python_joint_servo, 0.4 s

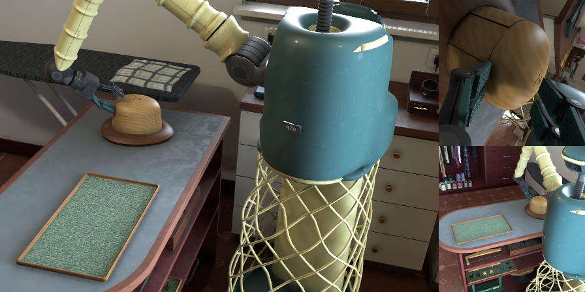R joints 161 50 -62 101 155 81 80, 144 -747 942, -59 59 -56, -40 39 83, 60. Torso joints 655. Base. Camera 1674 598 1917, -75 -43 -50, -53 85 5
arm.servo_j([2.805, 0.866, -1.089, 1.763, 2.714, 1.409, 1.393])
arm.gripper.move(0.060)
torso.move(0.655)
base.move(0.000, 0.000, 0.000)

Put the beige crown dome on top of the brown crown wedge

arm.servo_j([2.824, 0.836, -1.087, 1.697, 2.732, 1.474, 1.362])
arm.gripper.move(0.083)
